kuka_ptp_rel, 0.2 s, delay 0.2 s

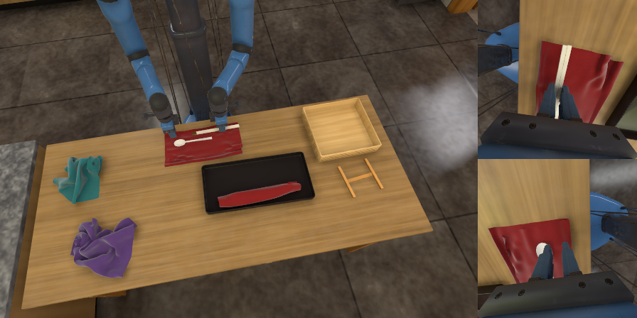R joints -15 -18 120 0 -101 -75, 315 -152 49, 1 0 -100, -100 0 -1, 21. L joints -29 -10 114 0 -104 -61, 334 74 53, 0 0 -100, 100 0 0, 13. Torso joints 757. Base. Camera 1029 44 1121, -44 6 -90, 19 98 -2

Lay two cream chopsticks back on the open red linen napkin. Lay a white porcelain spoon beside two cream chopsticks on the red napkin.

R: PTP_REL {A1 1.66, A2 -1.89, A3 0.40, A4 -0.07, A5 2.04, A6 -1.67}
L: PTP_REL {A1 -2.00, A2 1.08, A3 -2.06, A4 0.02, A5 0.97, A6 2.01}
L: GRIP(10.6)
